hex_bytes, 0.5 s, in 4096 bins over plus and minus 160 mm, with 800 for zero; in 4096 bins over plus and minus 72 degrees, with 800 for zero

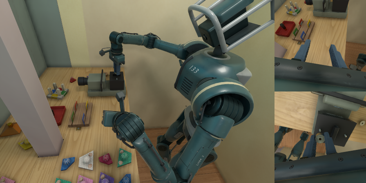R -96 445 791, -1 100 1, -57 -1 82, 22. L -71 432 417, -37 54 76, 93 28 25, 50. Base. Camera 1547, 4 60 80, 100 -7 0

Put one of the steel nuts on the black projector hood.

80A80388C800800800E298008008008008008008AE800800800
